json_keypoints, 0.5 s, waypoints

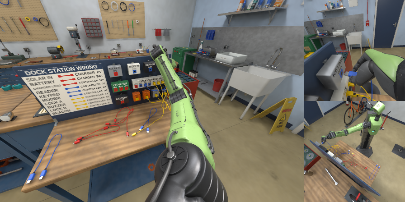R 379 -790 335, 41 -49 -77, -74 -67 4, 4, tips 16 32 125, 17 58 126, 7 45 62, -10 44 56. Base. Head -60 36. Camera 94 -76 582, 41 -70 -58, -86 -50 0
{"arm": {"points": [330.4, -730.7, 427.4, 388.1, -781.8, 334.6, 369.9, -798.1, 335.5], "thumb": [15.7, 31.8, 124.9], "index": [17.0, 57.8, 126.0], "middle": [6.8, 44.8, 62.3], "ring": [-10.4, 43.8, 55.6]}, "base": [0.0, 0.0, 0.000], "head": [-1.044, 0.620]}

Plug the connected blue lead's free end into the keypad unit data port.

{"arm": {"points": [333.4, -737.3, 422.6, 391.1, -789.6, 330.7, 376.3, -803.1, 331.3], "thumb": [20.2, 54.8, 116.9], "index": [20.0, 35.8, 117.0], "middle": [6.8, 44.8, 62.5], "ring": [-10.4, 42.8, 55.6]}, "base": [0.1, 0.0, 0.000]}
